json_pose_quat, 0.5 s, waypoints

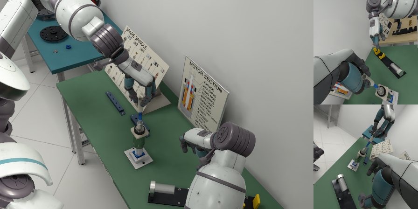R 641 -287 283, 0 1 -100, 4 100 1, 41, tips 22 15 146, 22 100 148, 9 54 93. L 589 -17 360, 2 -5 -100, -71 70 -5, 7, tips 22 -44 152, 34 -72 154, 9 -72 154. Base. Camera 162 -707 1143, 42 57 -70, 84 -54 7
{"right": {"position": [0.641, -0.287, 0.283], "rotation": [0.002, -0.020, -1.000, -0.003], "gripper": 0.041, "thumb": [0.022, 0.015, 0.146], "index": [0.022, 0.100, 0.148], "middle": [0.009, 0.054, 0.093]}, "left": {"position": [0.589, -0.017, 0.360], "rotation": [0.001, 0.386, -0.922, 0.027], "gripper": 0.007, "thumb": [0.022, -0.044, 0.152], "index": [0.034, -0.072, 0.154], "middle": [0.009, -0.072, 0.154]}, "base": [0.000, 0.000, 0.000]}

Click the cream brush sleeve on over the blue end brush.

{"right": {"middle": [0.009, 0.054, 0.092]}, "left": {"position": [0.589, -0.017, 0.347], "gripper": 0.000, "thumb": [0.026, -0.071, 0.141], "index": [0.031, -0.055, 0.147], "middle": [0.008, -0.058, 0.148]}}
